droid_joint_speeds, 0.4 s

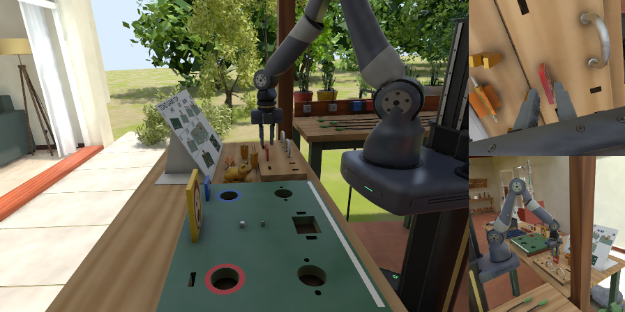R joints 42 36 100 0 44 56, 356 -269 89, 0 0 -100, -99 15 0, 24. Torso joints 507. Base. Camera 599 677 393, -12 -93 -34, -99 14 -5

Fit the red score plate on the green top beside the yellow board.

[0.00, 0.15, 0.02, 0.00, -0.17, 0.00, 0.82, 0.000, 0.000, 0.000, 0.000]
